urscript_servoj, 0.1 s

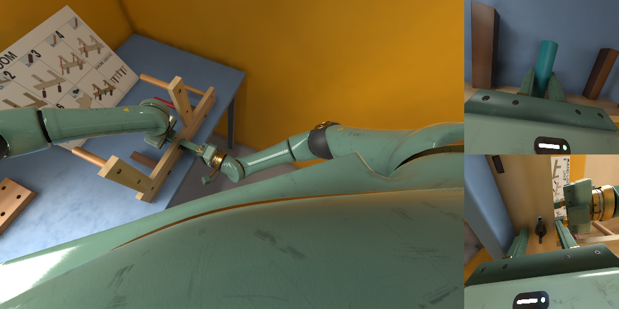R joints 39 17 -104 73 -80 -56 64, 420 74 57, 67 74 0, -6 5 100, 54. L joints 77 22 -114 91 74 -78 157, 478 136 51, 28 11 -95, 73 -67 14, 26. Torso joints 416. Base. Camera 110 4 631, 37 -13 -92, -30 -95 2
servoj([0.6879, 0.2990, -1.8134, 1.2699, -1.3894, -0.9724, 1.1223]) # right
rq_move(130) # right
servoj([1.3435, 0.3802, -1.9874, 1.5849, 1.2832, -1.3565, 2.7380]) # left
rq_move(194) # left
set_torso([0.416])
set_base([0.000, 0.000, 0.0000])

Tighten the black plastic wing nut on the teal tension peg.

servoj([0.6926, 0.2959, -1.8236, 1.2619, -1.3871, -0.9852, 0.9181]) # right
servoj([1.3439, 0.3804, -1.9872, 1.5861, 1.2839, -1.3570, 2.7390]) # left
rq_move(216) # left
set_base([0.000, 0.000, -0.0005])
